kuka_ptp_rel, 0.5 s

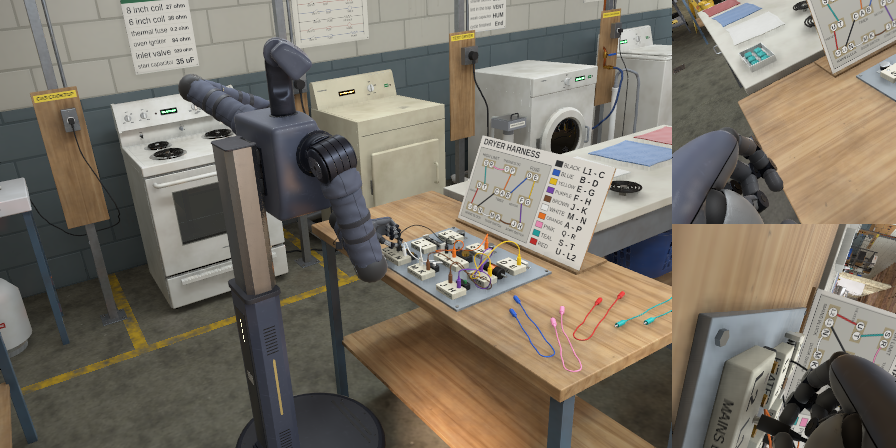R joints 13 8 -74 102 -53 -100 10, 394 -48 45, 41 -79 -46, 87 48 -5, 0, tips 17 35 106, 18 56 109, 7 45 63, -10 44 56, -23 42 51. L joints 46 126 -68 122 144 -36 -31, 319 432 271, -6 -34 -94, -99 17 0, 14, tips 17 -27 106, 17 -67 108, 6 -44 74, -10 -40 66, -22 -39 60. Torso joints 816. Base. Camera -617 -1501 865, 44 82 -38, 86 -50 -8

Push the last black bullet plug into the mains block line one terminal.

R: PTP_REL {A1 -0.38, A2 0.20, A3 -0.06, A4 -1.08, A5 -0.12, A6 0.78, A7 1.16}
R: GRIP(0.0)
L: PTP_REL {A1 -0.05, A2 0.01, A3 0.08, A4 0.03, A5 -0.02, A6 0.01, A7 0.07}
L: GRIP(14.3)
